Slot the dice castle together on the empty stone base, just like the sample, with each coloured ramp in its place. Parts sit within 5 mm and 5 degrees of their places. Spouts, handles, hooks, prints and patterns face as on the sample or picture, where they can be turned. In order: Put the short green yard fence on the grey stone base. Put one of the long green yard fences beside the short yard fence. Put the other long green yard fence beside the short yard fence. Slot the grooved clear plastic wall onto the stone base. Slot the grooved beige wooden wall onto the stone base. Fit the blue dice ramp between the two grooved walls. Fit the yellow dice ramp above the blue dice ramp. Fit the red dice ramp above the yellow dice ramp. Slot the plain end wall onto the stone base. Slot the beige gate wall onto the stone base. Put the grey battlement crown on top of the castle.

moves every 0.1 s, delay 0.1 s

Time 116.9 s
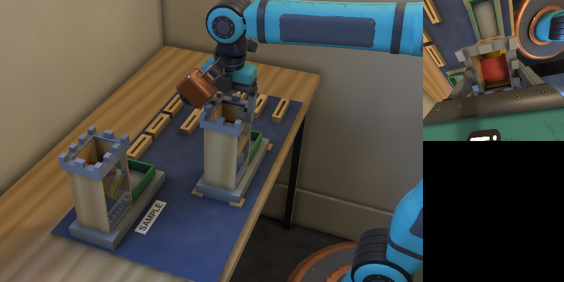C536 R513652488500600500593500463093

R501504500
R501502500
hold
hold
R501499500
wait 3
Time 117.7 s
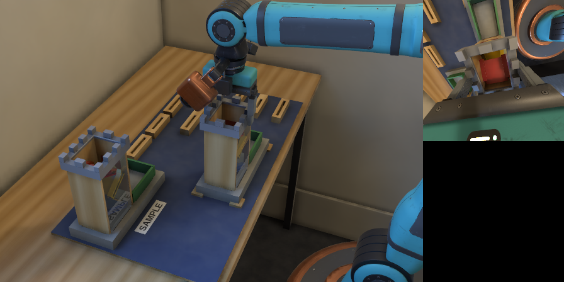C536 R513653489500600500593500463093

R501499499500500500517
hold
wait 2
R501498500
R501491500
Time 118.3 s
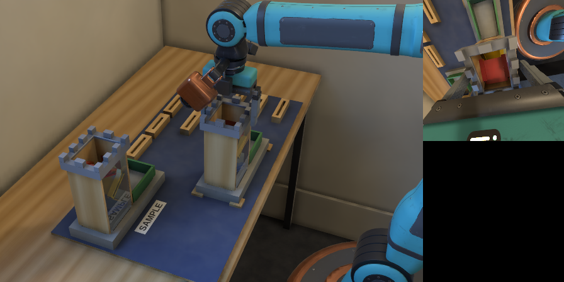C536 R513653488500600500593500463110

R501481500
R500467500
R501456500
R500451500
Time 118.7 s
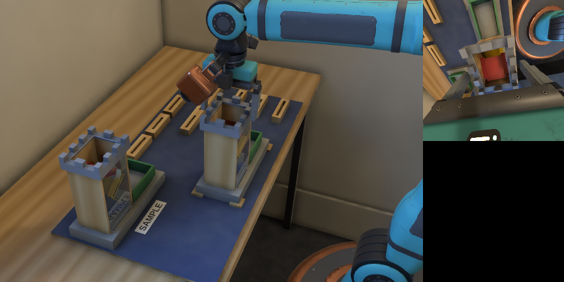C536 R513645489500600500593500463110

R501452499
R501462499
R501473499
R501485500
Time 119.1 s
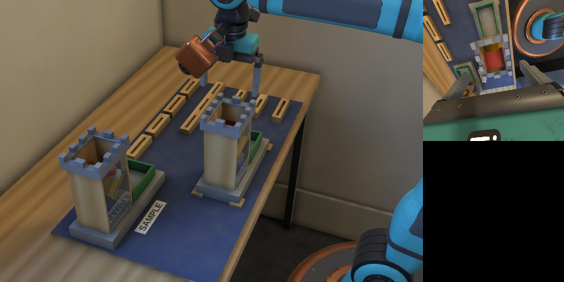C536 R513630488500600500593500463110

hold
R501497500
hold
hold
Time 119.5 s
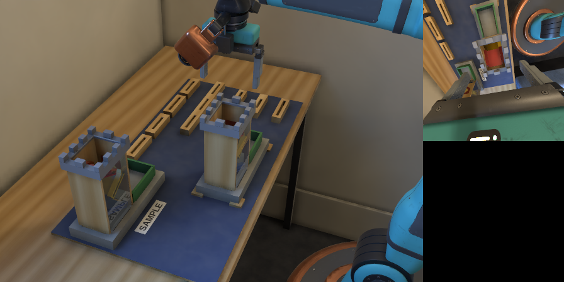C536 R513628489500600500593500463110

hold
hold
hold
hold
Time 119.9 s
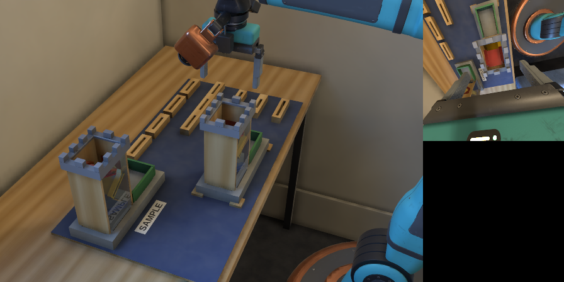C536 R513628488500600500593500463110

hold
hold
hold
hold
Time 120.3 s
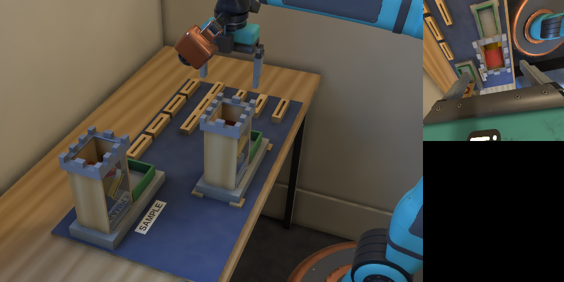C536 R513628488500600500593500463110

done
